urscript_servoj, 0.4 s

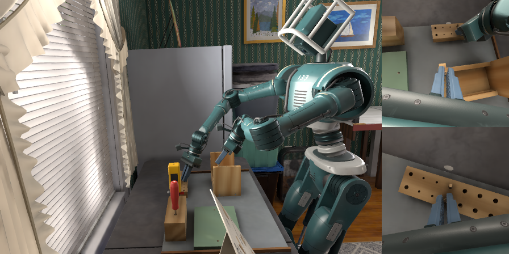R joints 76 24 -114 68 -107 33 -151, 599 -115 802, 40 22 -89, 49 -87 0, 8. L joints 72 21 -97 113 35 -77 79, 440 -15 923, 54 -19 -82, -35 -94 -1, 6. Torso joints 448. Base. Camera 555 1122 1351, 0 -97 -23, -100 1 -4
servoj([1.3345, 0.4116, -1.9961, 1.1926, -1.8605, 0.5770, -2.6327]) # right
rq_move(237) # right
servoj([1.2488, 0.3733, -1.6851, 1.9773, 0.6046, -1.3391, 1.3782]) # left
rq_move(241) # left
set_torso([0.448])
set_base([0.000, 0.000, 0.0000])

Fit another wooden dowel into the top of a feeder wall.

servoj([1.3332, 0.4092, -1.9941, 1.1851, -1.8528, 0.5762, -2.6422]) # right
rq_move(255) # right
servoj([1.2326, 0.3699, -1.6948, 1.9547, 0.5918, -1.3209, 1.3747]) # left
rq_move(255) # left
set_base([0.000, 0.000, 0.0004])
